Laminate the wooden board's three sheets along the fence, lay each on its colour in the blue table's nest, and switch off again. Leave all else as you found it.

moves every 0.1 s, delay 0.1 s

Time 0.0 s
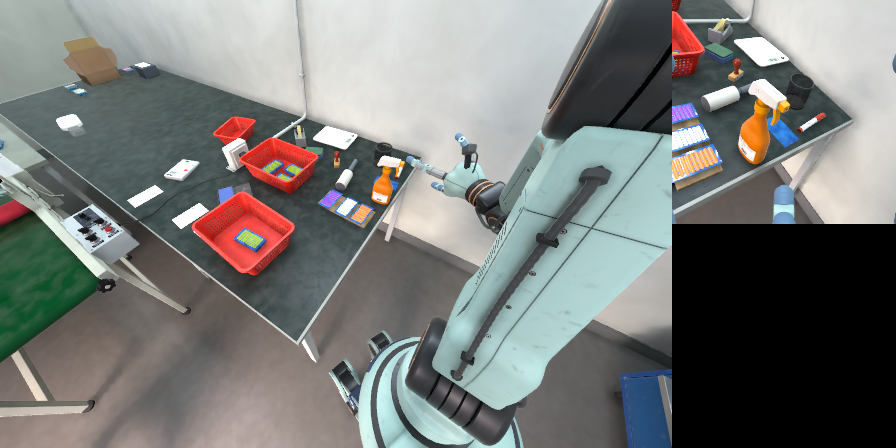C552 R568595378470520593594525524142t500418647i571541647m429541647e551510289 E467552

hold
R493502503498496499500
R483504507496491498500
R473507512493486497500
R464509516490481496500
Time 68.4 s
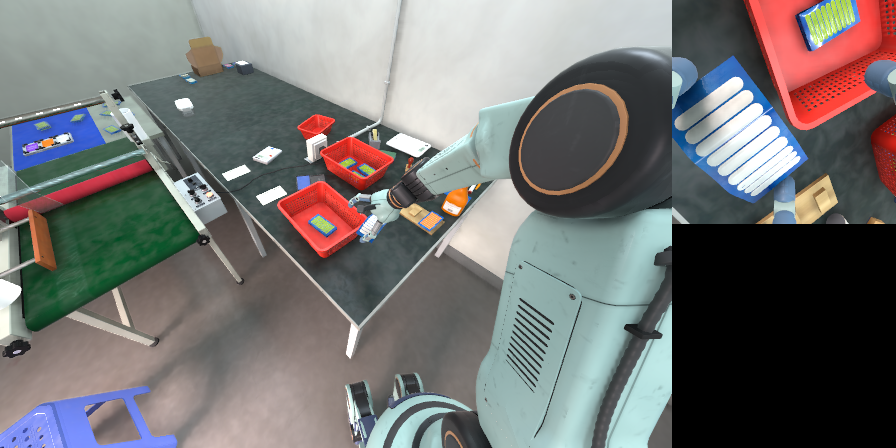C550 R522633365461587530516475595117t500432647i556532647m442534647e550519285 E493550

R483495483499498501500
R492498492
R498500499500499500500
hold
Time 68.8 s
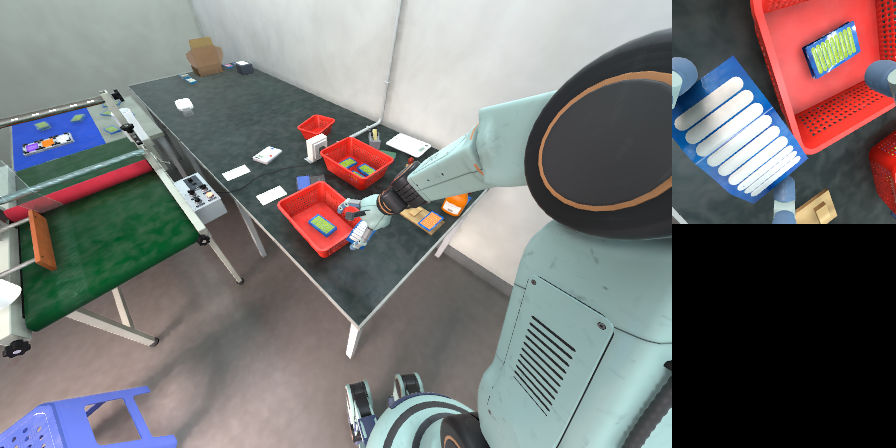C550 R516631359459587529514475596117t500432647i556532647m442534647e548516279 E493550

hold
hold
hold
hold
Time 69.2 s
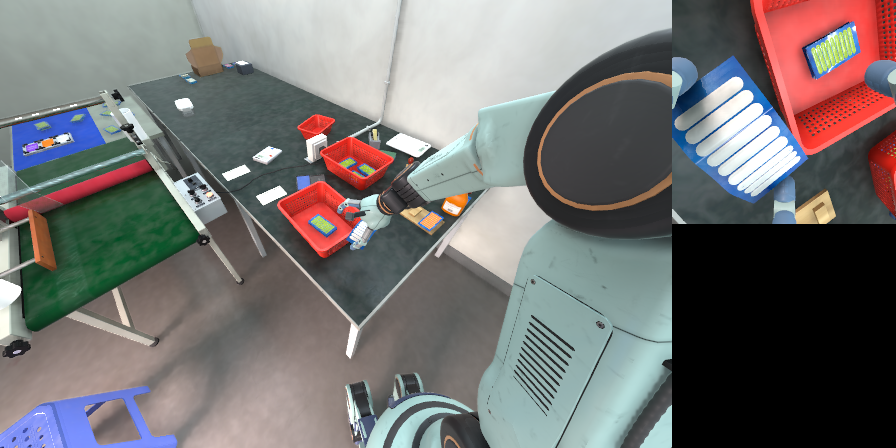C550 R516631359459587529514475596117t500432647i556532647m442534647e548516279 E493550

hold
hold
hold
hold
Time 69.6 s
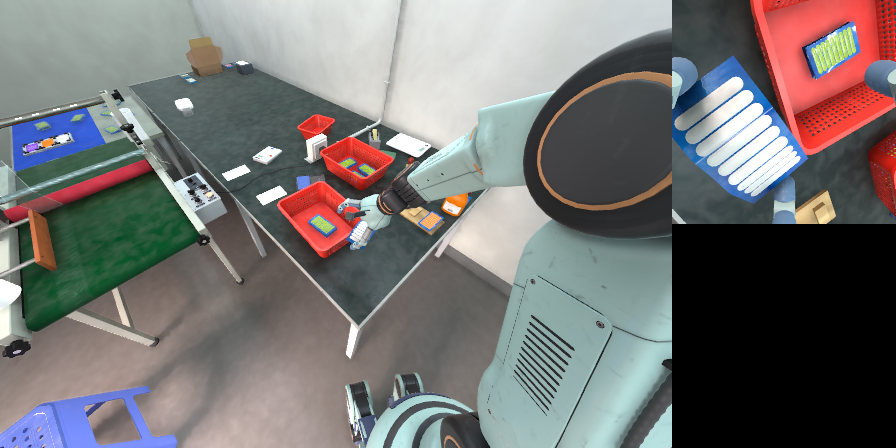C550 R516631359459587529514475596117t500432647i556532647m442534647e548516279 E493550

hold
hold
hold
B499502503
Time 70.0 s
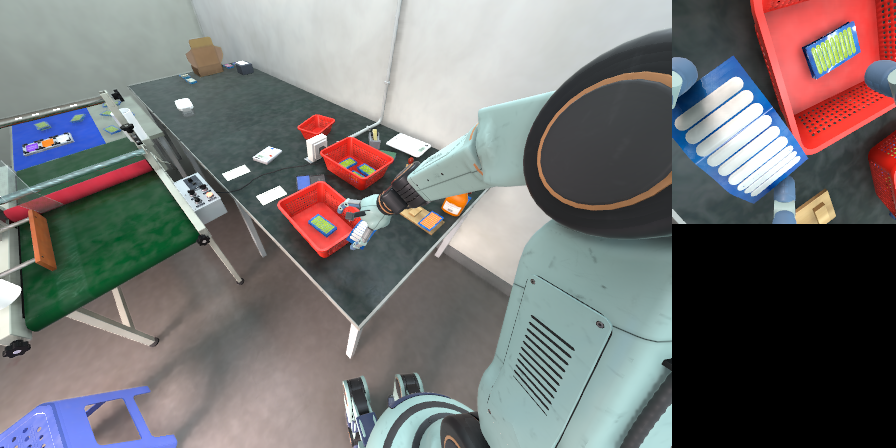C550 R516631359459587529514475596117t500432647i556532647m442534647e548516279 E493550

B497507510
B494513518
B491519525
B489524531
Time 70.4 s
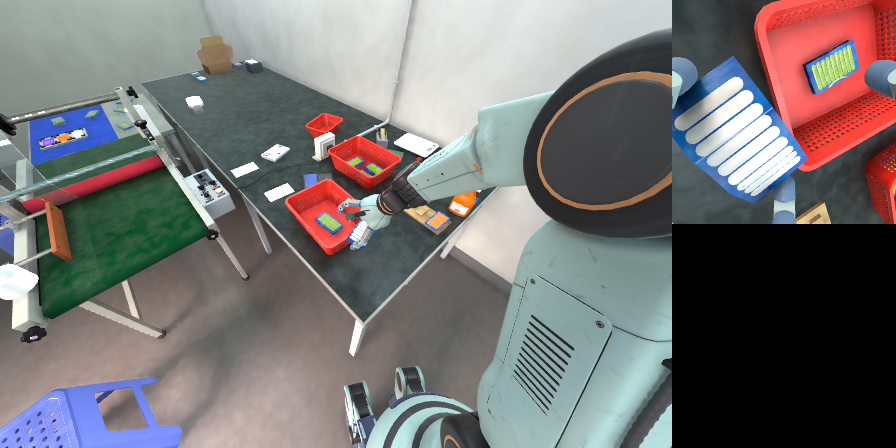C550 R516631359459587528514475596117t500432647i556532647m442534647e549516279 E493550

B487528537
B486531541
B485533545
B484534547
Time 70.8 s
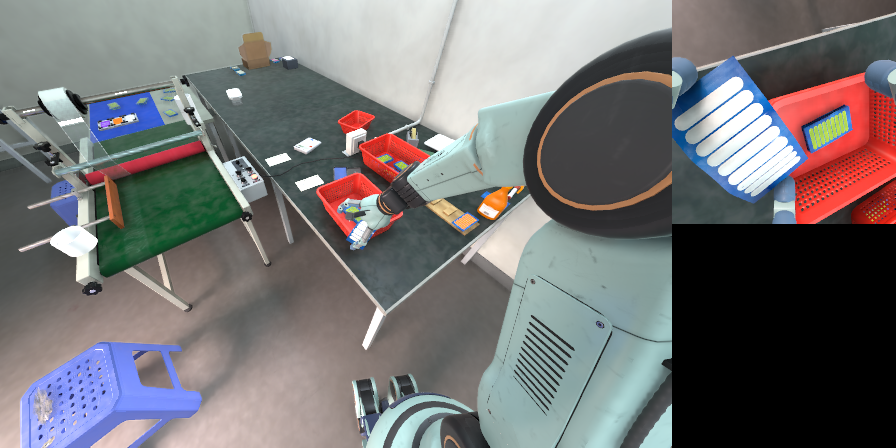C550 R516631359459587529514475596117t500432647i556532647m442534647e548516279 E493550

B483534547
B484534545
B485532543
B486529539
